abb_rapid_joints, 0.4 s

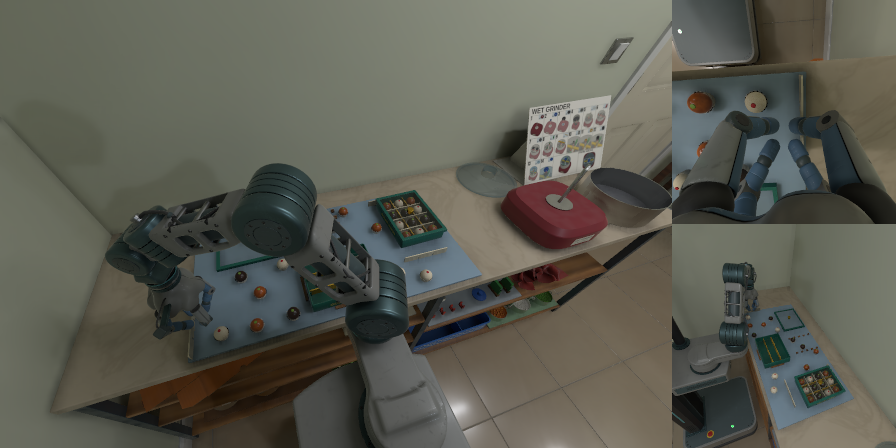R joints 1 -68 28 93 -1 59 26, 386 385 78, 0 0 -100, 75 66 0, 25, tips 0 -22 157, 22 0 157, 0 22 157, -21 0 157. Torso joints 511. Base. Camera 17 140 704, 66 -20 -73, -29 -96 0
MoveAbsJ [0.8,-68.1,28.2,93.1,-0.5,58.8,26.1], vmax, fine, tool0;
g_MoveTo 24.6;
Set_thumb [0.0,-22.0,157.5];
Set_index [22.1,0.0,156.9];
Set_middle [0.0,21.6,157.4];
Set_ring [-21.4,0.0,157.5];
Set_torso [511.5];
Set_base [0.0,0.0,0.0];

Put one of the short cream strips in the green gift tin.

MoveAbsJ [-3.0,-65.4,33.0,88.4,-0.3,58.2,23.3], vmax, fine, tool0;
g_MoveTo 24.5;
Set_thumb [0.0,-21.9,156.8];
Set_index [22.1,0.0,157.1];
Set_middle [0.0,22.2,156.6];
Set_ring [-21.7,0.0,157.6];
